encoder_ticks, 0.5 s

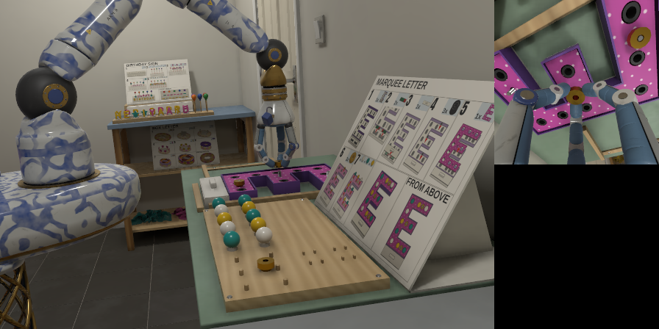R joints -6 40 -24 96 20 48 -128, 546 -93 55, 0 0 -100, -21 98 0, 20, tips 0 -18 146, 15 8 145, -16 8 146. Torso joints 516. Base. Camera -128 -1035 304, 51 83 -21, 84 -54 -7
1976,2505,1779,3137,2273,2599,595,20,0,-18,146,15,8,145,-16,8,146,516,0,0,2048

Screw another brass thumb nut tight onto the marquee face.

1982,2521,1812,3111,2259,2596,538,5,0,-11,142,6,3,141,-5,2,141,516,0,0,2048
